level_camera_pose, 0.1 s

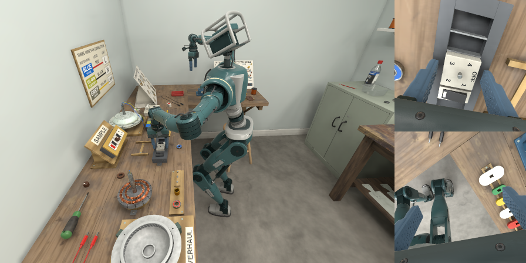R -32 355 1499, 0 100 0, 28 0 96, 110. L -211 627 818, 0 100 0, -100 0 -7, 59. Base. Camera 675, 0 54 84, 100 0 0
R492589625500600500528500596110 L447657454500600500400500493059 B500500500

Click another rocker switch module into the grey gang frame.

L447656454500600500400500493059
